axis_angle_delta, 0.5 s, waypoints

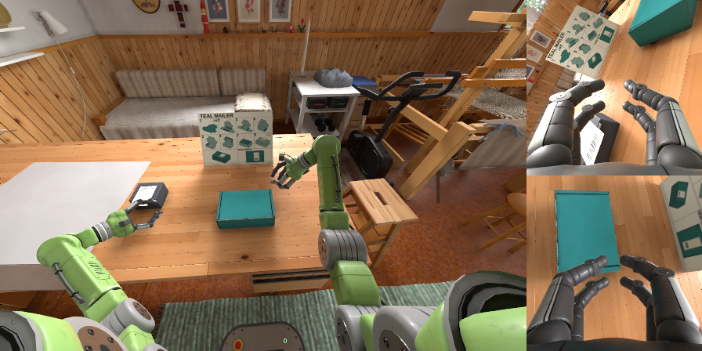R 622 -97 1030, 21 57 -80, 98 -12 17, 16, tips 19 -16 146, 18 16 146, -18 16 146, -18 -16 146. L 541 398 984, 74 -57 -35, -60 -32 -73, 27, tips 19 21 147, 18 -21 146, -18 -21 147, -18 21 147. Base. Head -4 45. Camera 114 -4 1570, 70 -5 -71, -7 -100 0

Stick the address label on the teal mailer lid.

right position: 0.0 0.0 0.0; rotation: -0.98 0.02 0.20 0.6; gripper: 2.0; thumb: 0.0 -0.2 0.1; index: 0.0 0.3 0.1; middle: 0.0 0.2 0.1; ring: 0.0 -0.2 0.1
left position: 1.8 8.8 -0.3; rotation: 0.43 -0.14 0.89 22.1; gripper: 2.7; thumb: 0.0 0.0 0.0; index: 0.0 0.0 0.0; middle: 0.0 0.0 0.0
base: 0.0 0.0 0.0
